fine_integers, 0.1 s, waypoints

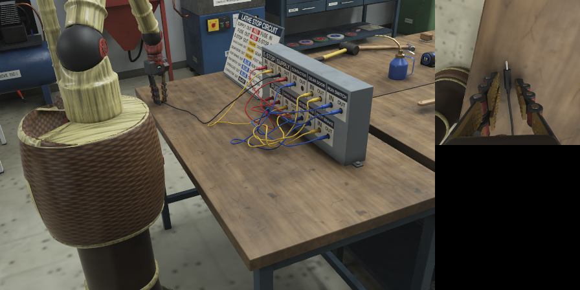R 348 556 20, 0 0 -100, 95 32 0, 26. Base. Camera -38 -1174 716, 30 83 -47, 92 -38 -7
34838,55605,2033,-18298,-25508,19,2551,0,0,0

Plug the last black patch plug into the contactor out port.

34785,55524,1743,-18099,-25664,1,1550,7,-34,-2
